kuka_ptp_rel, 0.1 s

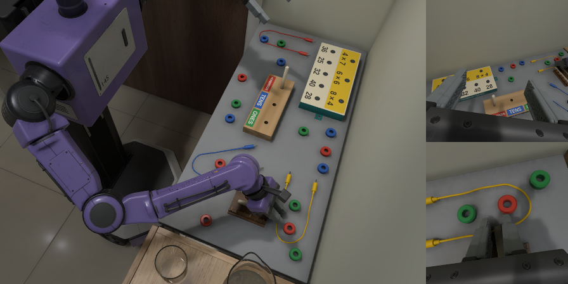R joints 52 27 121 81 6 80 25, 677 -143 24, 60 0 -80, 0 -100 0, 21. L joints 151 104 54 139 56 69 -4, 482 302 334, 84 -25 -48, -38 -91 -18, 94. Torso joints 720. Camera 629 -547 974, -19 49 -85, 93 38 1

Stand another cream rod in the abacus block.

R: PTP_REL {A1 -0.01, A2 0.22, A3 -0.01, A4 0.38, A5 0.00, A6 0.20, A7 0.03}
R: GRIP(23.1)
